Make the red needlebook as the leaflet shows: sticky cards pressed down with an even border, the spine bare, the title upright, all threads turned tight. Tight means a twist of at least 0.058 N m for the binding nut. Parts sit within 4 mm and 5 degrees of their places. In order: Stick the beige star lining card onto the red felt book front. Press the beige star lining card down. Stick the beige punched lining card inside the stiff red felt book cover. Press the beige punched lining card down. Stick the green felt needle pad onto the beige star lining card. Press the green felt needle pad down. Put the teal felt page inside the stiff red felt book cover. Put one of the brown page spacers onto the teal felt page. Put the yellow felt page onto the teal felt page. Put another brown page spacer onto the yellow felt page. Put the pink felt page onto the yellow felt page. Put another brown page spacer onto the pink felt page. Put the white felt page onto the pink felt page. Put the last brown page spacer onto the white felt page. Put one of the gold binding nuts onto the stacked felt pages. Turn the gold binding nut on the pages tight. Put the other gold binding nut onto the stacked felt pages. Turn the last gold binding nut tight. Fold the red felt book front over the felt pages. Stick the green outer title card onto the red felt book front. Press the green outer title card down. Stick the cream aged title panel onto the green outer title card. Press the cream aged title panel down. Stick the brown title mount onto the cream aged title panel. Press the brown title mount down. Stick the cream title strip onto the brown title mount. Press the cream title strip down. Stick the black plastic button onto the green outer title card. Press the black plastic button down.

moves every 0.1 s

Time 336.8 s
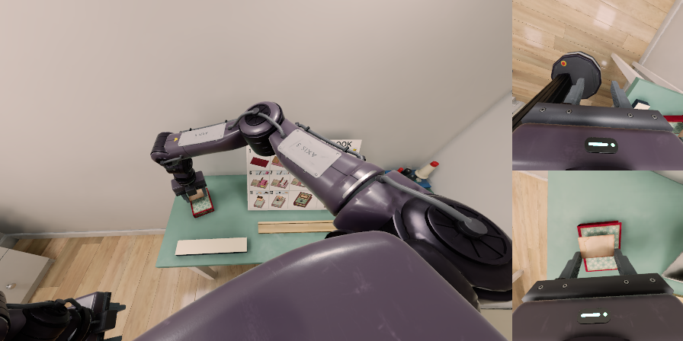C551 R442654343500600500592500539061e508555327 L417641246500600500471500596050e380548187 E471552

hold
hold
hold
hold
R502499500
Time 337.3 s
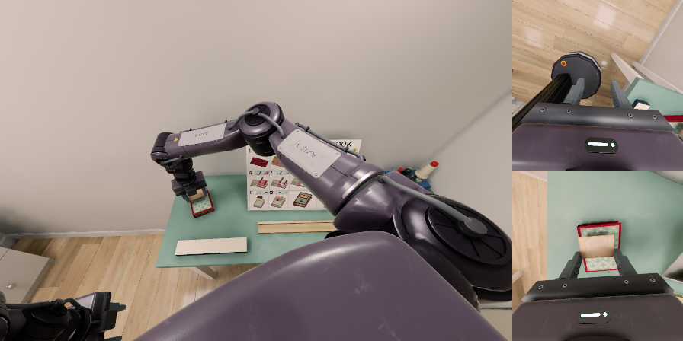C551 R442654343500600500592500539061e508555327 L417641246500600500471500596050e380549187 E471552

R504499500
hold
hold
hold
